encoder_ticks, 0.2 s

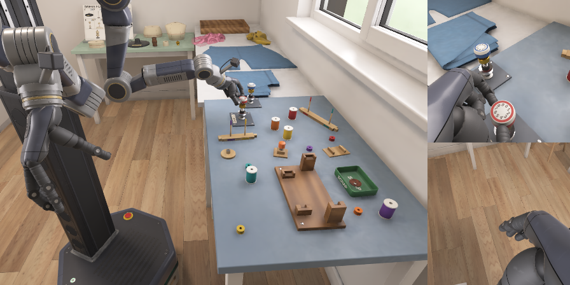R joints -76 39 86 140 -54 -97 64, 347 -274 254, 52 20 -83, -15 -94 -32, 96, tips 15 -12 123, 21 106 124, 4 106 125, -13 107 122, -28 104 102. L joints 29 -5 -1 102 -28 -59 84, 409 454 81, 51 5 -86, 9 -100 0, 17, tips 17 -25 107, 17 -68 108, 7 -45 62, -10 -43 56, -22 -42 51. Torso joints 652. Base. Camera 713 -522 591, -33 75 -57, 92 40 -1
1179,2490,3031,3645,1430,943,2772,96,15,-12,123,21,106,124,4,106,125,-13,107,122,-28,104,102,2382,1995,2037,3206,1732,1382,3002,17,17,-25,107,17,-68,108,7,-45,62,-10,-43,56,-22,-42,51,652,0,0,2048

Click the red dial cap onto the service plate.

1179,2490,3031,3645,1430,943,2772,96,15,-12,123,21,106,124,4,106,125,-13,107,122,-28,104,102,2382,1994,2038,3201,1731,1388,3004,2,17,-27,105,18,-63,106,7,-45,63,-10,-43,56,-21,-42,51,652,0,0,2048
